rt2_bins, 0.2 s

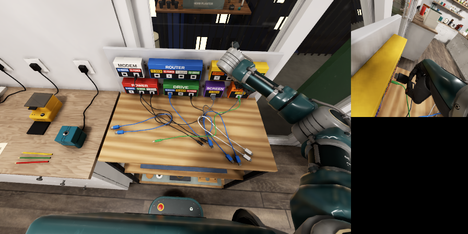R 611 -292 170, 25 -9 -96, -13 -99 6, 0, tips 16 38 107, 19 52 109, 7 46 62, -10 43 55, -22 42 51. Base. Head 3 57. Camera 124 -1 666, 54 3 -84, 5 -100 0

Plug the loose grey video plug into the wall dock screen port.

0 128 128 128 128 128 128 254 128 128 128 128 128 128 128 128 128 128 128 128 128 128 128 128 128 128 128 128
